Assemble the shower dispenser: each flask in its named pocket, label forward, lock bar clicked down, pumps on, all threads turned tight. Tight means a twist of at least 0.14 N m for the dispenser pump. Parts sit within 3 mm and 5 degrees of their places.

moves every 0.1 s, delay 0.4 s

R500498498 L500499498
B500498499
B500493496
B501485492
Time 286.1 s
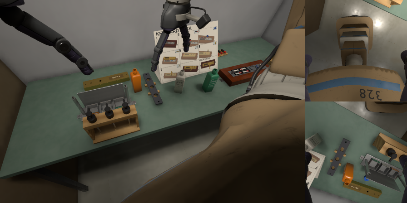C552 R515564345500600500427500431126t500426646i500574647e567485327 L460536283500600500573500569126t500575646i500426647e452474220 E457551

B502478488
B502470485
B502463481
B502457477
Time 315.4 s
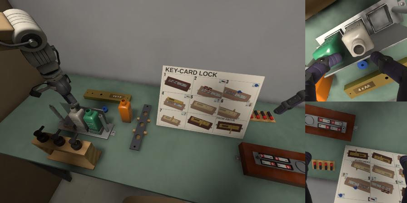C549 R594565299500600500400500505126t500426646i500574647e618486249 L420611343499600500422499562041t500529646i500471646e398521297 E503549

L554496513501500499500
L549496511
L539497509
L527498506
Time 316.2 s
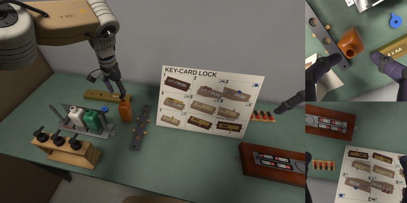C549 R593565299500600500400500505126t500426646i500574647e617486249 L463607354499600500422500562041t500529646i500471646e441525305 E503549

hold
hold
L497499497
L496500496
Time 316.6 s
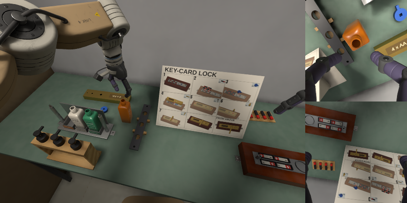C549 R593565299500600500400500505126t500426646i500574647e617486249 L467606356500600500422499562041t500529646i500471646e447527304 E503549

L496500495
L497499496
hold
hold
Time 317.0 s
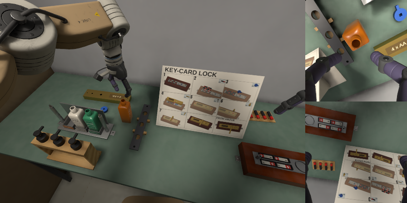C549 R593565299500600500400500505126t500426646i500574647e617486249 L467606356500600501422499562041t500529646i500471646e447526304 E503549

L499511497
L499523496499500500500
L499528496
L499524497
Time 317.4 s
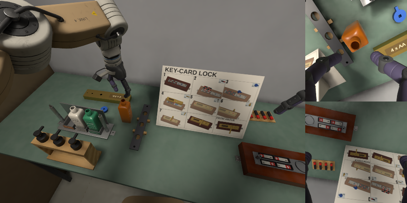C549 R593565299500600500400500505126t500426646i500574647e617486249 L466607355500600501422499562041t500529646i500471646e445526305 E503549

L499521497
L499517498
L499510497
hold
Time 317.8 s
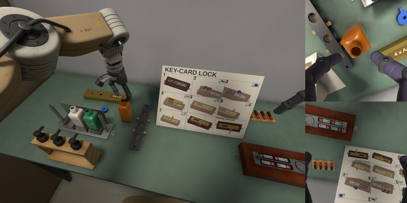C549 R593565299500600500400500505126t500426646i500574647e617486249 L467614355500600499422500562041t500529646i500471646e446531305 E503549

hold
hold
hold
Lt500495500i500505500
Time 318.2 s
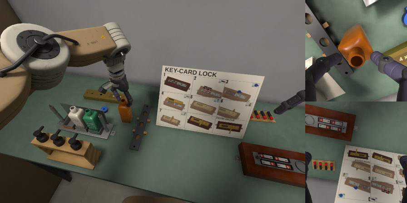C549 R593565299500600500400500505126t500426646i500574647e617486249 L467622355499600499422500562041t500529646i500471646e447536305 E503549

hold
Lt500495500
Lt500495500i500505500
Lt500495500
Lt500495500i500505500
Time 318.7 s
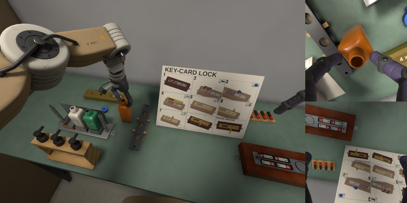C549 R593565299500600500400500505126t500426646i500574647e617486249 L467622355500600500422500562037t500527646i500473646e447536305 E503549

Lt500496500i500505500
Lt500495500i500505500
Lt500501500i500505500
Lt500493497i500511496
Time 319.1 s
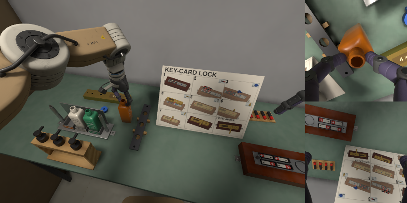C549 R593565299500600500400500505126t500426646i500574647e617486249 L467622355500600500422500562025t500520646i500479646e447536305 E503549

Lt500485493i500521490
Lt500477490i500529485
L498496497t500479490i500528486
L498484497t500479491i500528486
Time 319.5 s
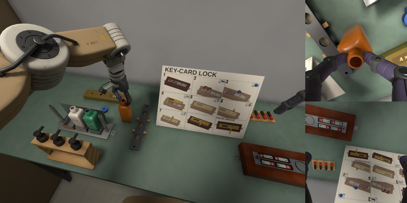C549 R593565299500600500400500505126t500426646i500574647e617486249 L467622355500600500422500562020t500519646i500482647e447536305 E503549

L498470498
L496458497500502499500
L494450496500507499500
L487445495500517500500e491460494
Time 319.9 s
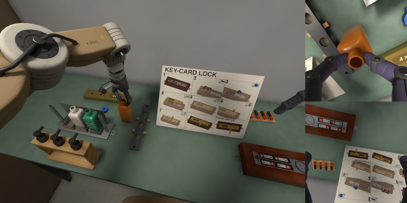C549 R593565299500600500400500505126t500426646i500574647e617486249 L467621355500600500422500562016t500516645i500484646e447536305 E503549

L481444494500527500500
L475445493499536500500
L471448492499542500500
L465452492500545500500
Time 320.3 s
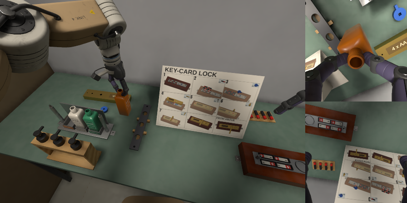C549 R593565299500600500400500505126t500426646i500574647e617486249 L466603355500600500426500567016t500516645i500484646e444525305 E503549

L460458491500544500500
L452469490499543500500e477478487
L444477490500544500500e471484489
L438488489500542500500e465492491
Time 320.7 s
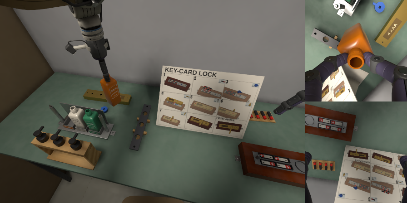C549 R593565299500600500400500505126t500426646i500574647e617486249 L455581353500600500470500596016t500516645i500484646e438508300 E503549

L435496488500538500500e463498493
L437504488500530501500e463505495
L437511489500523501500e463510497
L442521490500514501500e464515498
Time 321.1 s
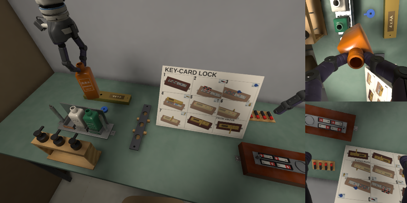C549 R593565299500600500400500505126t500426646i500574647e617486249 L435570350501600500531500595016t500516645i500484646e426496294 E503549

L449530490e466520498
L468539493e473524501
L485545496e479530506
L497549498e484532508
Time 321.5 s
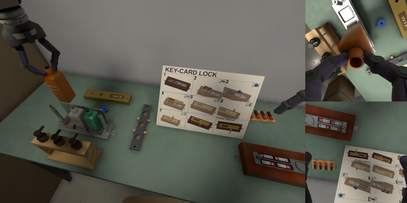C549 R594565299500600500400500505126t500426646i500574647e618486249 L410573346500600500565500576016t500516645i500484646e409497290 E503549

L500548498e487533508
L501539498e492528507
L501528498e495523506
L501514499e499512504
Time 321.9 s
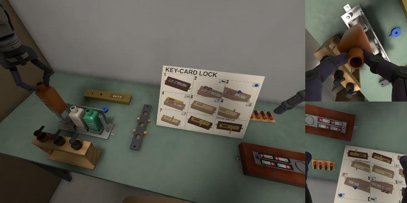C549 R594565299500600500400500505126t500426646i500574647e618486249 L398590344500600499567501574016t500516645i500484646e397506290 E503549

hold
L500499498
hold
L500500499
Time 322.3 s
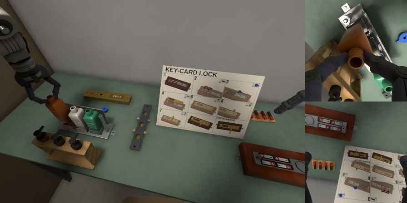C549 R594565299500600500400500505126t500426646i500574647e618486249 L398605344500600499567501574016t500516645i500484646e392517292 E503549

L501505502500497499500
L502512504500495499500
L502516502500496500500
L501516501e503516506
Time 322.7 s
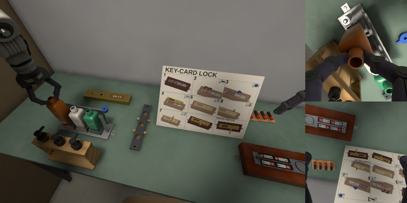C549 R594565299500600500400500505126t500426646i500574647e618486249 L398606344500600500567501574016t500516645i500484646e392518292 E503549

L501514499500499500500
L500514498
L500514498
L500512498
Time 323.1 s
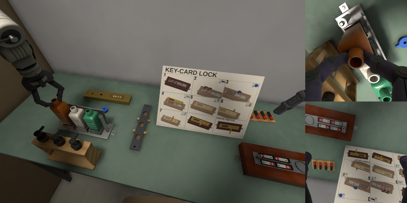C549 R594565299500600500400500505126t500426646i500574647e618486249 L399612346500600499563500578016t500516645i500484646e393522294 E503549

L500507498
hold
hold
Lt500484493i500522490
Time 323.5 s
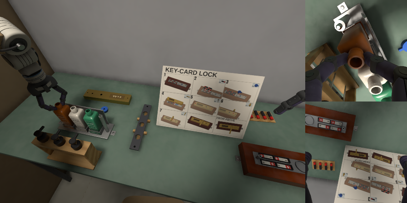C549 R594565299500600500400500505126t500426646i500574647e618486249 L399618346500600499563501578016t500516645i500484646e393527295 E503549

Lt500494498i500508497
Lt500501500i500499500
Lt500503500i500497500
Lt500505500i500496500
Lt500518500i500483500
Lt500517500i500483500
Lt500511500i500488500
hold
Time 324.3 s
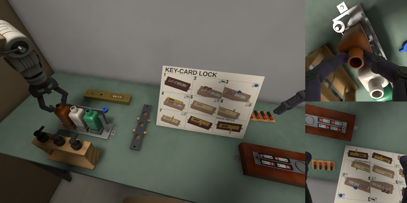C549 R594565299500600500400500505126t500426646i500574647e618486249 L399619346500600499563500578021t500518646i500481646e393528296 E503549

hold
L501496499
L505485499500501500500
L512475498501504500500
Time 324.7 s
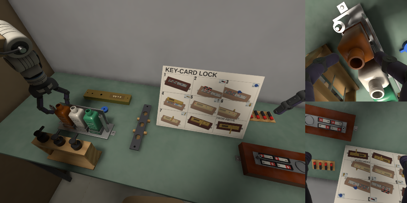C549 R594565299500600500400500505126t500426646i500574647e618486249 L399620345500600499563501578053t500535646i500466646e393528295 E503549

L532475497501510501500
L550481496501515501500
L562487496501519502500
L565490496501520501500
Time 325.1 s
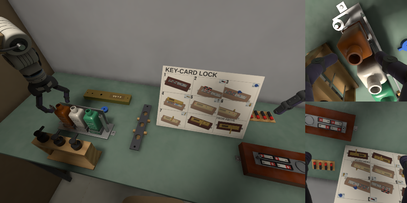C549 R594565299500600500400500505126t500426646i500574647e618486249 L400616346500600499563500577054t500536646i500465646e393527295 E503549

L567491496501521501500
L566491495502520500500
L565496495502521500500
L564503495502522500500
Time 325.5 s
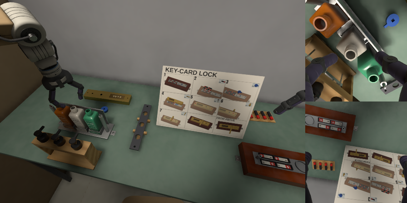C549 R594565299500600500400500505126t500426646i500574647e618486249 L420609345498600501579500562054t500536646i500465646e398521297 E503549

L563514496502523500500
L559523496502522500500
L552534496502521500500
L546541496502521499500
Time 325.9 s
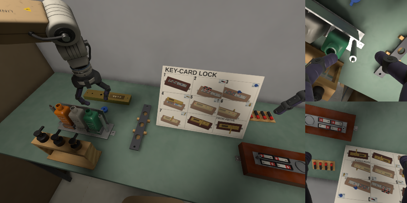C549 R593565299500600500400500505126t500426646i500574647e618486249 L447607344498600504593501536054t500536646i500465646e412518302 E503549

L540543497502520499500
L534542497503518499500
L527535498503514499500
L519525498502510499500
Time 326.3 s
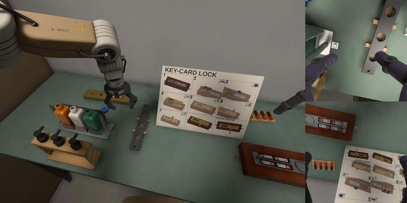C549 R593565299500600500400500505126t500426646i500574647e617486249 L471619343499600507600501505054t500536646i500465646e431524306 E503549

L509512499501505499500
hold
L498499499
hold
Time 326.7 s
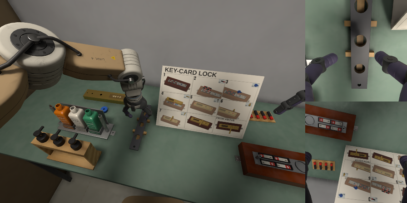C549 R593565299500600500400500505126t500426646i500574647e617486249 L485635342501600509598501482054t500536646i500465646e446536305 E503549

hold
hold
L498498500
hold
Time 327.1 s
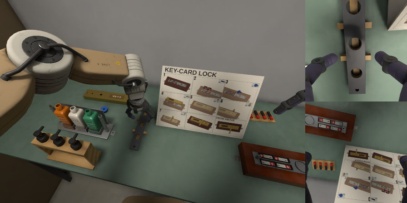C549 R593565299500600500400500505126t500426646i500574647e617486249 L486637342502600510598500479054t500536646i500465646e448539305 E503549

hold
L499499499
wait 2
L499510499
L498522499e505524497
L498526500e507529496
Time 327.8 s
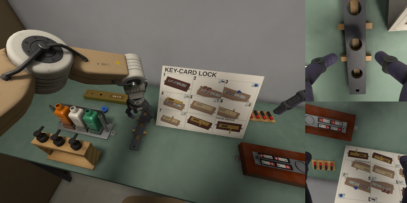C549 R593565299500600500400500505126t500426646i500574647e617486249 L486637343502600510598500479054t500536646i500465646e448539305 E503549

L498524500e508527495
L499521500501501500500e509524494
L499517500
L499510500
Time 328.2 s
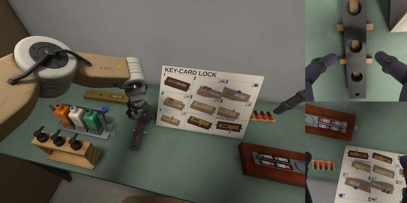C549 R593565299500600500400500505126t500426646i500574647e617486249 L486641343502600509598500479054t500536646i500465646e449543305 E503549

hold
hold
hold
Lt500495500i500505500
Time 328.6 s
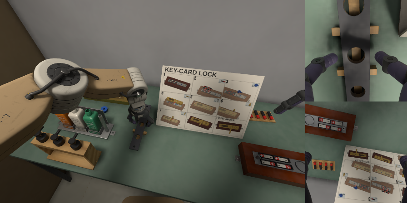C549 R593565299500600500400500505126t500426646i500574647e617486249 L486651344502600510598500478054t500536646i500465646e452552303 E503549

hold
Lt500495500
Lt500495500i500504500
Lt500495500i500504500
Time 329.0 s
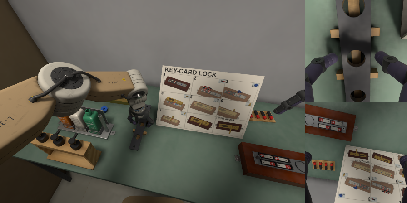C549 R593565299500600500400500505126t500426646i500574647e617486249 L486652344502599510598500478054t500536646i500465646e452553302 E503549

Lt500495500i500504500
Lt500500501i500500501
Lt500485495i500523493
Lt500470487i500544479
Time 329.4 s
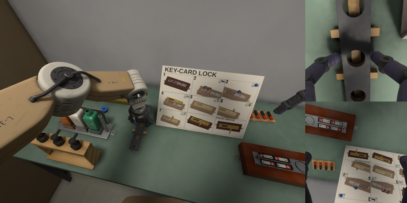C549 R593565299500600500400500505126t500426646i500574647e617486249 L486652344502599510598500478042t500529646i500470646e452553302 E503549

Lt500460477i500555463
L499491498t500461478i500554464
L499479498t500461478i500555463
L496465499500498500500
L491455499499494500500t500462479
L482452501499488500500
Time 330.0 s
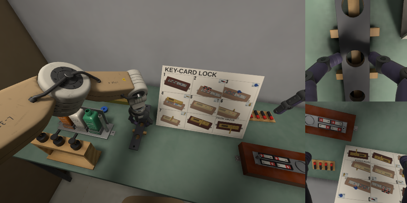C549 R593565299500600500400500505126t500426646i500574647e617486249 L486652344502599510598500478035t500525645i500473646e452553302 E503549

L470453503500479500500
L460455504500472500500
L454456505499468500500
L452459505499467500500e471474499
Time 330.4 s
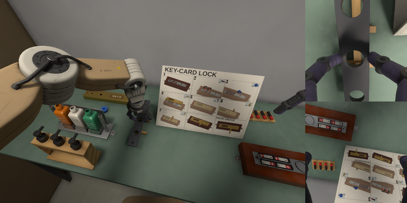C549 R593565299500600500400500505126t500426646i500574647e617486249 L485640344502599510598500482034t500524645i500473646e447544305 E503549

L450464504499466500500e472471496
L446468501500464500500e470469493
L443477498499463500500e469479492
L441485495499463501500e468487491
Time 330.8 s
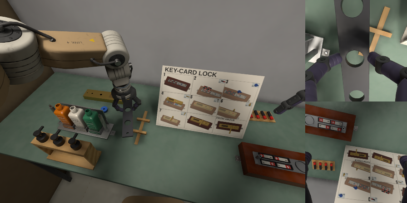C549 R593565299500600500400500505126t500426646i500574647e617486249 L470621346498599510598500517034t500524645i500473646e433532307 E503549

L440494492499464501500e467494491
L441501491500466500500e465500490
L444506489500469500500
L453507490500475501500
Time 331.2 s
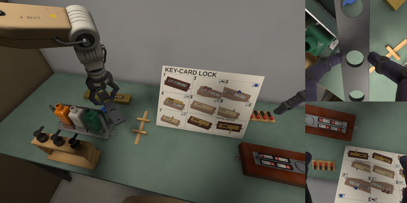C549 R593565299500600500400500505126t500426646i500574647e617486249 L449609347494600508578500563034t500524645i500473646e419521304 E503549

L466505492500481501500
L480503495500488500500
L492500497
hold
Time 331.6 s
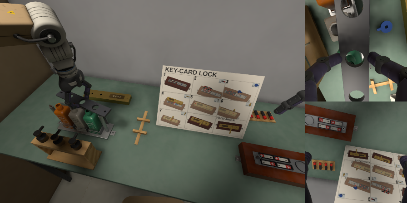C549 R593565299500600500400500505126t500426646i500574647e618486249 L425609344491600504539500592034t500524645i500473646e404520299 E503549

hold
hold
hold
L501499498
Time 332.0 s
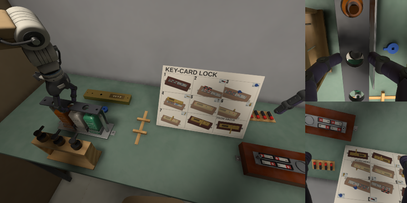C549 R594565299500600500400500505126t500426646i500574647e618486249 L416611342491600502521500598034t500524645i500473646e398522297 E503549

hold
hold
hold
L501505500499500500500
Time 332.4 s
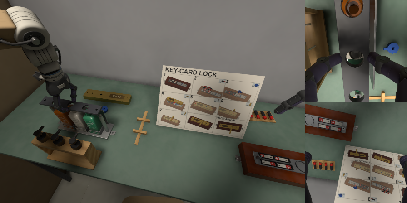C549 R594565299500600500400500505126t500426646i500574647e618486249 L416611342490600502521500598034t500524645i500473646e398522297 E503549

L500511500498500501500
L500515500
L500513499
L500512498
L499511498
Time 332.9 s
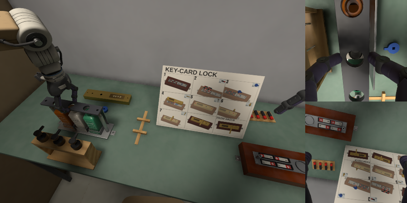C549 R594565299500600500400500505126t500426646i500574647e618486249 L416613342490600501521501598034t500524645i500473646e398522298 E503549

L500511498
L500510499
L501511498
L500514498
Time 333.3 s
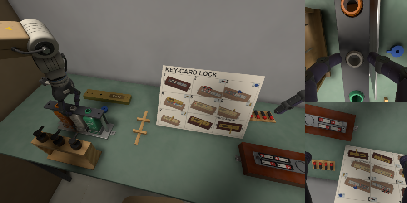C549 R593565299500600500400500505126t500426646i500574647e618486249 L416619342489599500521502598034t500524645i500473646e400526299 E503549

L500514498
hold
hold
hold
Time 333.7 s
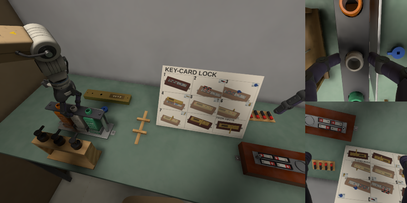C549 R593565299500600500400500505126t500426646i500574647e617486250 L416621343489599501521502598034t500523644i500472646e400528300 E503549

L499505497
L499501497
L499498498
L499497499
L499498499
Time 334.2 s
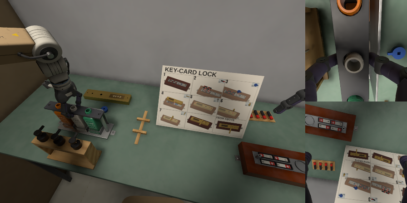C549 R593565299500600500400500505126t500426646i500574647e617486250 L416622343489599500521502598033t500522643i500473646e400529301 E503549

Lt500472484i500548468
Lt500480490i500534477
L494499500
Lt500479488i500535475
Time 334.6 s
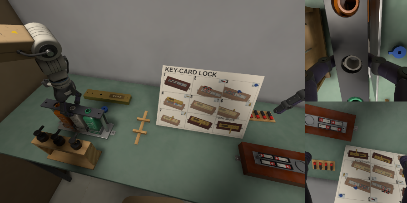C549 R593565299500600500400500505126t500426646i500574647e617486249 L416620342489599498521504598016t500513641i500481644e401528300 E503549

Li500536473
Lt500478485
Lt500479485i500535473
Lt500487492i500525484
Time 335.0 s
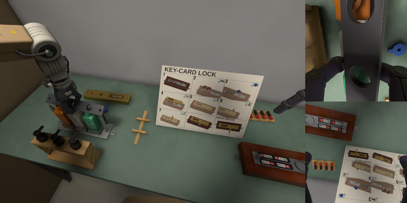C549 R593565299500600500400500505126t500426646i500574647e617486249 L417620343490599500522502598000t500503639i500496639e400528300 E503549

Lt500505501i500502500
Lt500518505i500483506
Lt500521506i500480507
Lt500520506i500478507
